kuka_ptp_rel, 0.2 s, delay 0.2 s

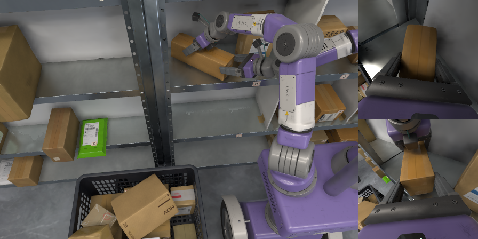R joints -14 52 41 108 36 -36 108, 466 268 958, 62 68 -40, 74 -67 1, 76. L joints -32 38 -61 88 -13 28 -139, 583 399 962, 44 47 -76, 72 -69 -1, 81. Torso joints 100. Camera -290 530 1666, 58 -4 -81, -9 -100 -1

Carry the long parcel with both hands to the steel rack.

R: PTP_REL {A1 -0.03, A2 0.12, A3 -0.04, A4 -0.12, A5 -0.04, A6 0.02, A7 -0.01}
R: GRIP(70.6)
L: PTP_REL {A1 0.07, A2 0.08, A3 0.06, A4 -0.06, A5 0.02, A6 0.01, A7 0.02}
L: GRIP(75.2)
